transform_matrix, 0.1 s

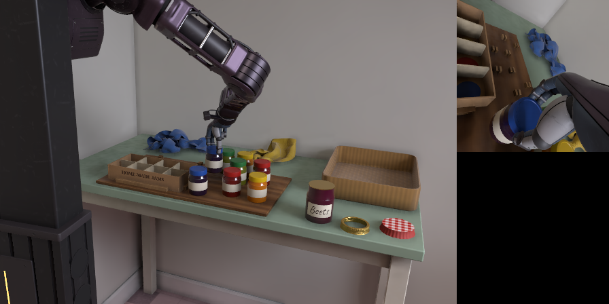R 485 -231 915, 0 0 -100, 78 63 0, 45, tips 13 9 105, 20 67 105, 5 67 105, -8 33 50, -18 33 45. Base. Camera -751 -594 1315, 92 24 -30, 26 -97 3
matrix: -0.625 0.780 -0.002 0.485 0.780 0.625 -0.003 -0.231 -0.001 -0.004 -1.000 0.915; gripper: 0.045; thumb: 0.013 0.009 0.105; index: 0.020 0.067 0.105; middle: 0.005 0.067 0.105; ring: -0.008 0.033 0.050; little: -0.018 0.033 0.045
base: 0.000 0.000 0.000

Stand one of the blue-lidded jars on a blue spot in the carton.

matrix: -0.625 0.781 -0.002 0.474 0.780 0.625 0.007 -0.202 0.007 0.003 -1.000 0.953; gripper: 0.031; thumb: 0.014 0.032 0.101; index: 0.019 0.055 0.103; middle: 0.005 0.054 0.102; ring: -0.008 0.034 0.049; little: -0.017 0.033 0.044
